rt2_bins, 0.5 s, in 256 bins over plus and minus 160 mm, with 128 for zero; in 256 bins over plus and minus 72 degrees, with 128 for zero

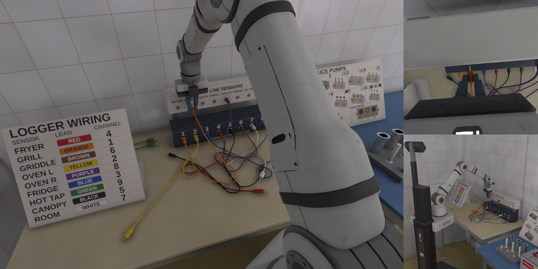R 667 -213 175, 12 -5 -99, -40 -92 0, 14. Base. Camera 70 199 568, 65 -49 -58, -63 -78 -5

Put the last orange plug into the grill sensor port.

0 139 123 129 128 129 128 255 128 128 128
